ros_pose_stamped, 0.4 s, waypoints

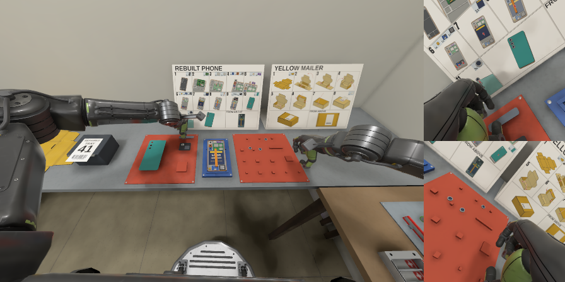R 426 -310 63, 0 0 -100, 100 4 0, 22, tips 17 21 106, 17 73 107, 6 44 74, -10 40 66, -21 39 59. L 580 138 29, 2 0 -100, -100 -4 -2, 11, tips 17 -29 107, 18 -65 108, 6 -43 74, -10 -40 66, -22 -39 59. Base. Camera 102 1 487, 69 2 -73, 3 -100 0
right_pose: {position: {x: 0.4257, y: -0.3103, z: 0.0626}, orientation: {x: -0.693, y: -0.721, z: 0.000, w: 0.001}}
right_gripper: {position: 0.0218}
right_thumb: {thumb_x: 0.0170, thumb_y: 0.0214, thumb_z: 0.1063}
right_index: {index_x: 0.0168, index_y: 0.0726, index_z: 0.1074}
right_middle: {middle_x: 0.0061, middle_y: 0.0437, middle_z: 0.0741}
right_ring: {ring_x: -0.0097, ring_y: 0.0403, ring_z: 0.0655}
right_little: {little_x: -0.0209, little_y: 0.0390, little_z: 0.0592}
left_pose: {position: {x: 0.5797, y: 0.1382, z: 0.0292}, orientation: {x: -0.720, y: 0.693, z: -0.007, w: 0.008}}
left_gripper: {position: 0.0107}
left_thumb: {thumb_x: 0.0172, thumb_y: -0.0286, thumb_z: 0.1067}
left_index: {index_x: 0.0175, index_y: -0.0653, index_z: 0.1080}
left_middle: {middle_x: 0.0065, middle_y: -0.0434, middle_z: 0.0742}
left_ring: {ring_x: -0.0100, ring_y: -0.0399, ring_z: 0.0658}
left_little: {little_x: -0.0215, little_y: -0.0391, little_z: 0.0595}
base: {forward: 0.0000, left: 0.0000, turn_left: 0.000}

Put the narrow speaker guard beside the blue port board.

right_pose: {position: {x: 0.4259, y: -0.3102, z: 0.0625}, orientation: {x: -0.693, y: -0.721, z: 0.000, w: 0.001}}
right_gripper: {position: 0.0224}
right_thumb: {thumb_x: 0.0169, thumb_y: 0.0213, thumb_z: 0.1063}
right_index: {index_x: 0.0169, index_y: 0.0727, index_z: 0.1074}
right_middle: {middle_x: 0.0061, middle_y: 0.0437, middle_z: 0.0738}
right_ring: {ring_x: -0.0097, ring_y: 0.0404, ring_z: 0.0650}
right_little: {little_x: -0.0206, little_y: 0.0390, little_z: 0.0592}
left_pose: {position: {x: 0.5792, y: 0.1390, z: 0.0015}, orientation: {x: -0.721, y: 0.693, z: -0.009, w: 0.008}}
left_thumb: {thumb_x: 0.0172, thumb_y: -0.0285, thumb_z: 0.1068}
left_index: {index_x: 0.0170, index_y: -0.0651, index_z: 0.1082}
left_middle: {middle_x: 0.0065, middle_y: -0.0432, middle_z: 0.0748}
left_ring: {ring_x: -0.0101, ring_y: -0.0400, ring_z: 0.0666}
left_little: {little_x: -0.0213, little_y: -0.0392, little_z: 0.0595}
